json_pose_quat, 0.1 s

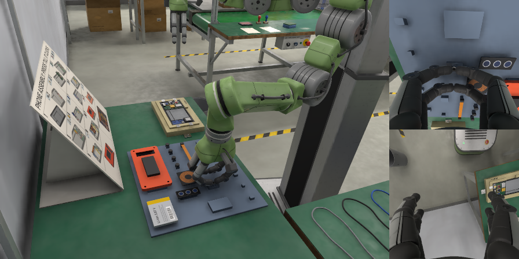R 472 -241 213, 0 0 -100, 0 100 0, 126, tips 18 -74 147, 18 74 147, -18 74 147, -18 -74 147. L 426 371 11, 3 -12 -99, 97 24 0, 4, tips 18 9 131, 18 -11 132, -18 -7 130, -18 7 130. Camera 558 938 537, -12 -83 -54, -99 12 5
{"right": {"position": [0.472, -0.241, 0.213], "rotation": [0.001, 0.000, -1.000, 0.000], "gripper": 0.126, "thumb": [0.018, -0.074, 0.147], "index": [0.018, 0.074, 0.147], "middle": [-0.018, 0.074, 0.147], "ring": [-0.018, -0.074, 0.147]}, "left": {"position": [0.426, 0.371, 0.011], "rotation": [0.047, 0.617, 0.785, -0.038], "gripper": 0.004, "thumb": [0.018, 0.009, 0.131], "index": [0.018, -0.011, 0.132], "middle": [-0.018, -0.007, 0.130], "ring": [-0.018, 0.007, 0.130]}}

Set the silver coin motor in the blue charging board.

{"left": {"position": [0.426, 0.371, 0.012], "gripper": 0.000, "thumb": [0.018, 0.007, 0.130], "index": [0.018, -0.007, 0.130], "middle": [-0.018, -0.006, 0.130], "ring": [-0.018, 0.007, 0.129]}}
